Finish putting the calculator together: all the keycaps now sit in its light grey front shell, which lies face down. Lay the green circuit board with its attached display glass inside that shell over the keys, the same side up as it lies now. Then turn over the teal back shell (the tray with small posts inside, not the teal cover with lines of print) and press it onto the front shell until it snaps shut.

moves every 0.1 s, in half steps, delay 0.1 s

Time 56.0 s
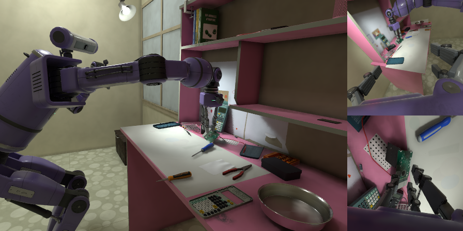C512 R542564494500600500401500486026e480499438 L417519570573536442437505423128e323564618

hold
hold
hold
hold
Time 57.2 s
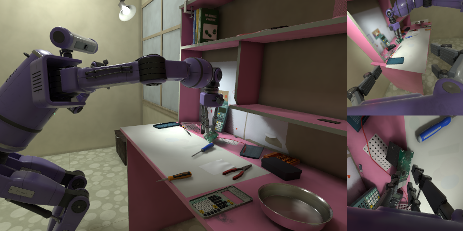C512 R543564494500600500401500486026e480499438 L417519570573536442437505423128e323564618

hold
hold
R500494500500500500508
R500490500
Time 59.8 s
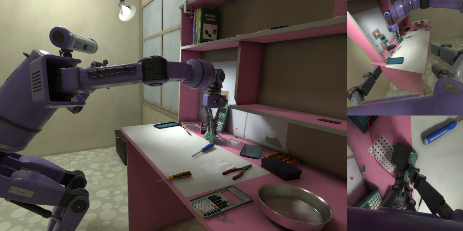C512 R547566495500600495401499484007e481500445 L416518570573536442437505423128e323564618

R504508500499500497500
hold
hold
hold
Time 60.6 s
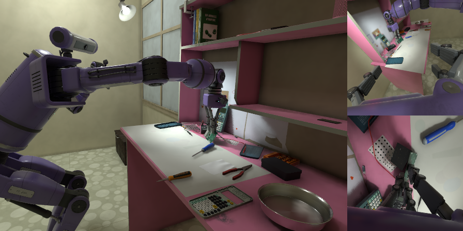C512 R547566495499600495401499484006e481500446 L417519570573536442437505423128e323564618

hold
hold
hold
hold
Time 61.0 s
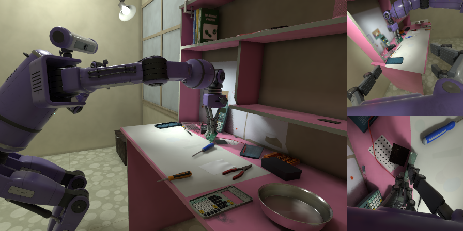C512 R547566495499600495401499484006e481500446 L417519570573536442437505423128e323564618

hold
hold
hold
hold
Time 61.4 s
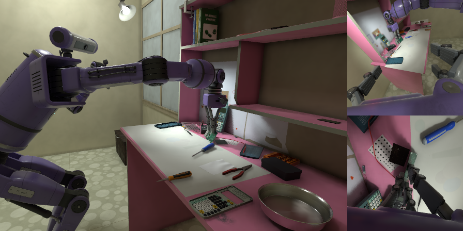C512 R547566495499600495401499484005e481500446 L417519570573536442437505423128e323564618

hold
hold
R503510499
R501506498
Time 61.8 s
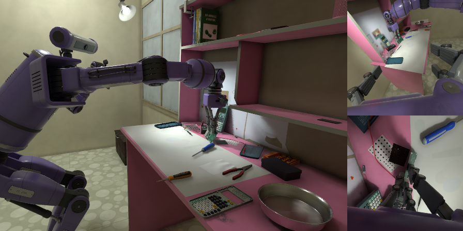C512 R547566495499600495401499484005e481500446 L417519570573536442437505423128e323564618

R499504497
R496502498
R493500497
R490500498
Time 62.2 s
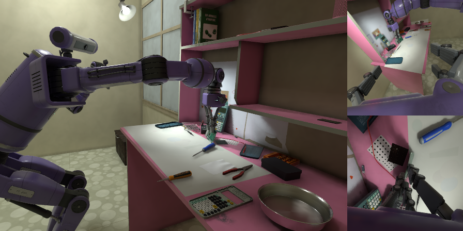C512 R545565494499600495401499484002e481499444 L417519570573536442437505423128e323564618

R485496495
R482490496
R484478497
R486470498
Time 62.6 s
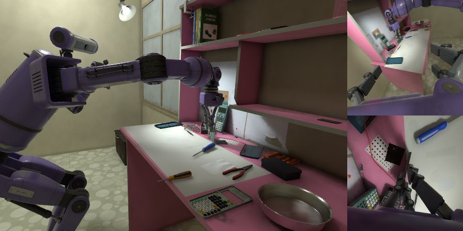C512 R543564494501600495401500484000e480498440 L417519570573536442437505423128e323564618

R486460498
R487454499
R492460498
R494474499
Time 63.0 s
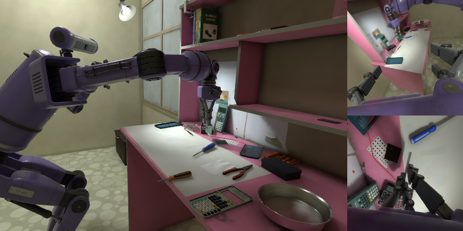C512 R540555493501600495401500484000e479494437 L417519570573536442437505423128e323564618

hold
R500498500
hold
R500500500
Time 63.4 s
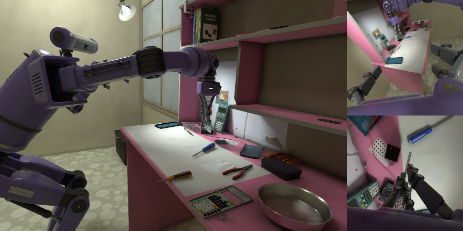C512 R539551493501600495401500484000e478493437 L417519570573536442437505423128e323564618

hold
hold
hold
hold
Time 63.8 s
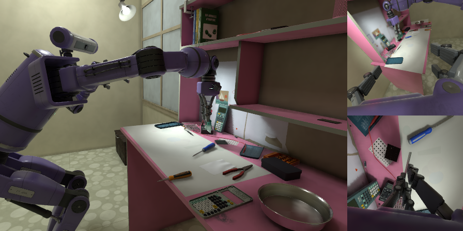C512 R539551493501600495401500484000e478493437 L417519570573536442437505423128e323564618

hold
L503498495496502500500
L507496490489504504500
L512494484484506506500
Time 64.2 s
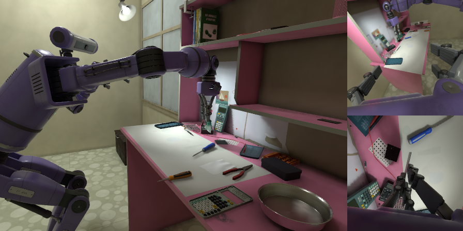C512 R539551493501600495401500484000e478493437 L417518569573535441436503423128e323564618

L516490474476508509500
L519488469470512513500
L523486464465514514500
L527482462458514518500e540504503
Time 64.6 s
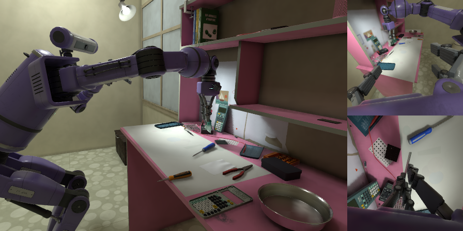C512 R539551493501600495401500484000e478493437 L421516563565528429431482430128e327563620

L530478459455516525500e546502506
L535478457451516530500e548498507
L540478457449516534500e548498507
L545480459448516540500e552494507
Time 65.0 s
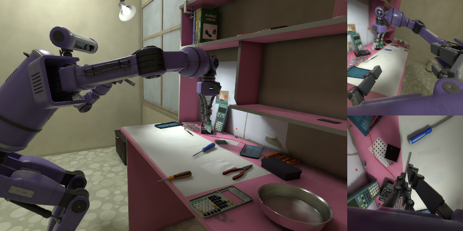C512 R539552493501600495401500484000e478493437 L428511554551512415432446451128e337563621

L551482462448516546500e552490507
L557488463448516551500e553488505
L564496466451514554500e553486505
L572504469455510559500e550484506
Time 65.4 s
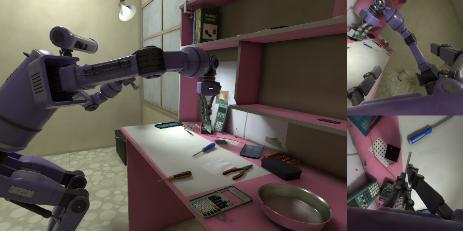C512 R539551493501600495401500484000e478493437 L440508545538493408455411488128e349560623

L575514471458508562500e548480505
L579522473460506563500e545478503
L581534478464502563500e542476504
L581544482469500563500e538474504
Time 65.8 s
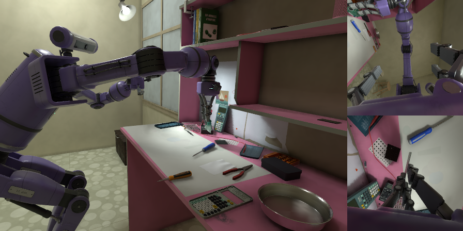C512 R539551493501600495401500484000e478493437 L458512538538482409502402520128e361556624

L577554485471498562500e536474503
L572558487476496557500e531472504
L567562494479492554500e527474504
L560562499484492550500e524474505
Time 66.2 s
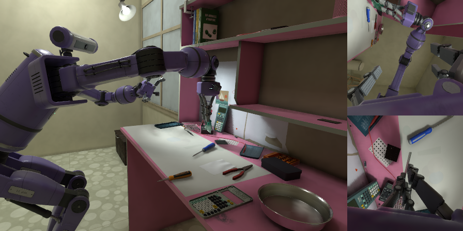C512 R539551493501600495401500484000e478493437 L474524535547482413543419540128e370551624

L550562501489492543500e521476503
L542556504491490538500e516478503
L535548505492490532500e514480502
L526540506494492523500e513484501
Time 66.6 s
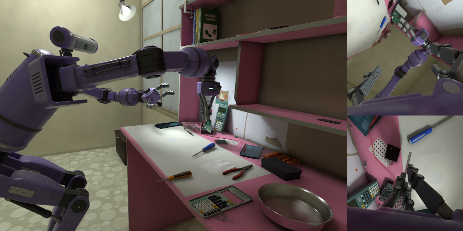C512 R539551493501600495401500484000e478493437 L484535535555490417562439549128e375547624

L517528506497494516500
L509518504499496511500
L504506502
hold
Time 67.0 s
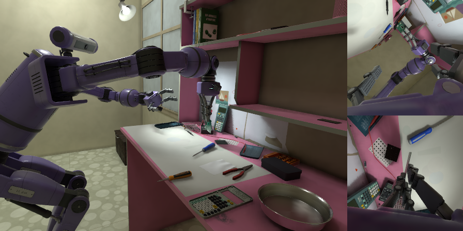C512 R539551493501600495401500484000e478493437 L489542536560495420568450554128e377544624

hold
R497498503501490498500 L500500500500500500460
R492496503501478498500 L500500500500500500460
R485492504502462496500 L500500500500500500460
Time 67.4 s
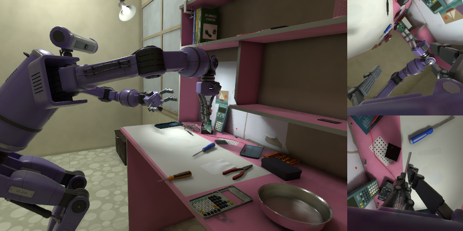C512 R538551494502600495402501479000e478493437 L489542536560495420568450554128e377544624

R479488508503450495500
R476486509503444495500 L500500500500500500460
R477486507503440495500 L500500500500500500460
R476488509504440495500e488490473 L500500500500500500460
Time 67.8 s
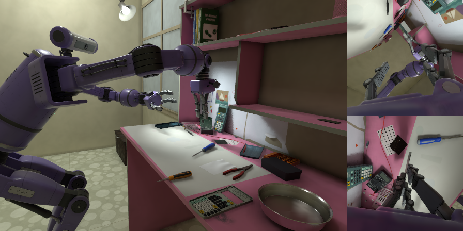C512 R534549495507600498418505443000e476492431 L489542536560495420568450554088e377544624

R476488509504440495500 L500500500500500500460
R476486509503440495500 L500498500500500500460
R476486509503440493500 L500498500500500500468
R476486509502440492500
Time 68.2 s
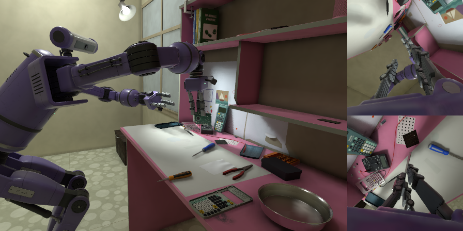C512 R528546497511599505453510412000e474491425 L489542536560495420568450554034e377544624

R475486511500440491500
R477490511496440489500
R479492512495442487500
R479490512493442486500e492494488
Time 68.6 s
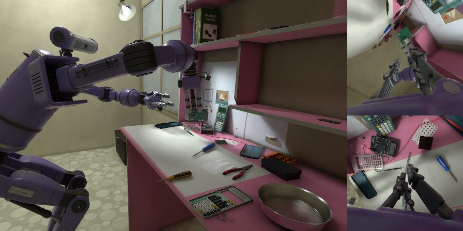C512 R523543500516598510498510401000e472491421 L489542536560495420568450554032e377544624

R477490511493442486500e491490487
R477490511493442486500
R477490511494442484500
R477490511494442484500
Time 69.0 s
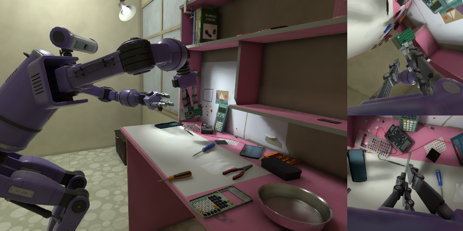C512 R518541502522596514543503410000e470489417 L489542536560495420568450554032e377544624

R477492511493442486500
R479490512493442486500
R482492511493444486500
R482492511492448483500e493492492
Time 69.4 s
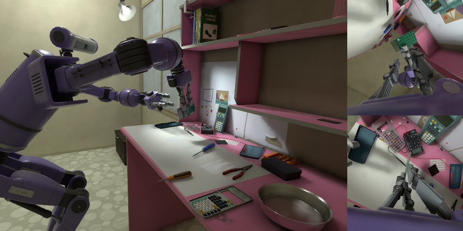C512 R513539505526594520578491438000e468490414 L489542536560495420568450554032e377544624

R482492509489450482500
R485492508488452483500
R488496508488454483500
R487494509489456482500
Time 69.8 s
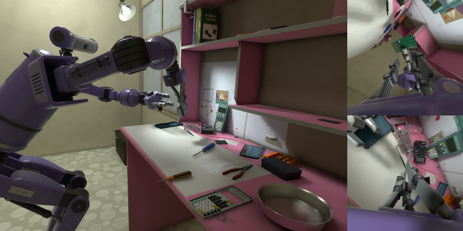C512 R510537507531592523593476472000e467489412 L489542536560495420568450554032e377544624

R485492508487456481500
R485494508486454483500 L500500500
R487496509486454483500
R487494509488454483500
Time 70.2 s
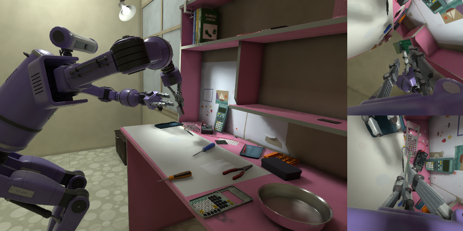C512 R506536509536590525592461509000e466489411 L489542536560495420568450554032e377544624

R485492508488454483500
R487492509488456483500e494494493
R488494508490460484500e494492495
R490496507492470488500
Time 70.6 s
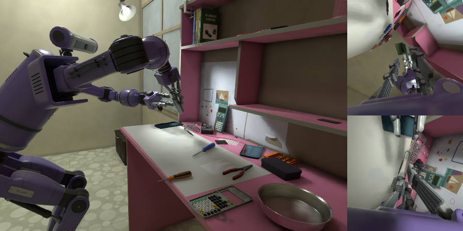C512 R504535511538588529579453539000e465488410 L489542536560495420568450554032e377544624

R494498504495480491500
R497500501497490497500
hold
R500500500500500500500
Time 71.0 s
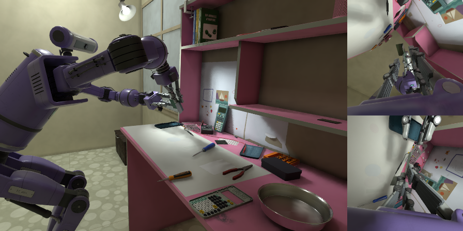C512 R502534512539587531568450554000e465488409 L489542536560495420568450554032e377544624

hold
hold
hold
hold
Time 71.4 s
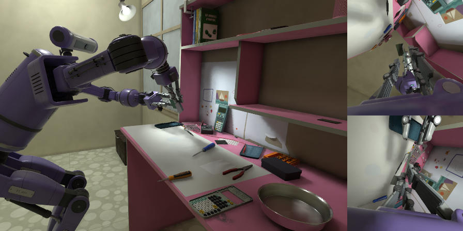C512 R502534512539587531568450554000e465488409 L489542536560495420568450554032e377544624

hold
hold
hold
hold
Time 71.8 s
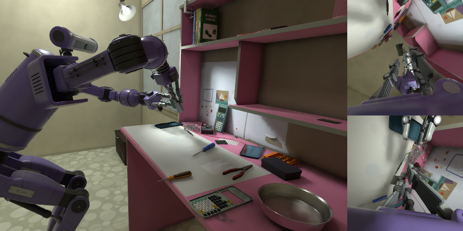C512 R502534512539587531568450554000e465488409 L489542536560495420568450554032e377544624

hold
hold
hold
L503500495500500500486
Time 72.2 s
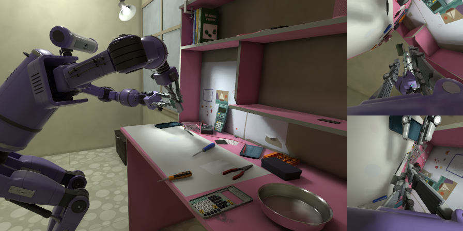C512 R502534512539587531568450554000e465488409 L489542536560495420568450554032e377544624

L508500488
L513498482
L517498477
L518498475
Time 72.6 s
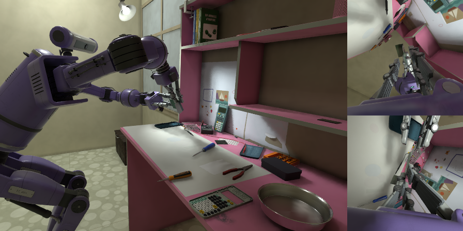C512 R502534512539587531568450554000e465488409 L491542533560495420568450554032e379544623

L515498478
L512498484
L510500487
L506500492
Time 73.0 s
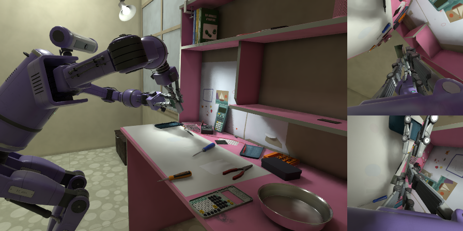C512 R502534512539587531568450554000e465488409 L494542529560495420568450554018e384544621

L503500495
hold
hold
L502498501500500500482
hold
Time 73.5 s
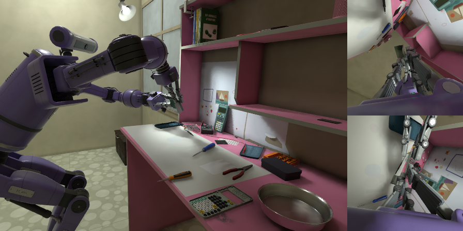C512 R502534512539587531568450554000e465488409 L495542528560495420568450554018e385545621

L500500500
hold
hold
hold
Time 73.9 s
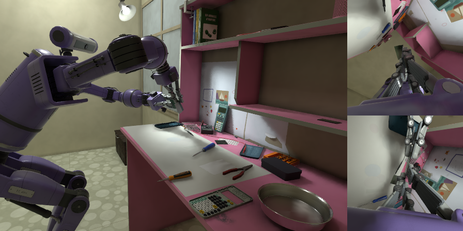C512 R502534512539587532568450554000e465488409 L495542528560495420568450554000e386544621

hold
hold
R500500500498500499524
hold
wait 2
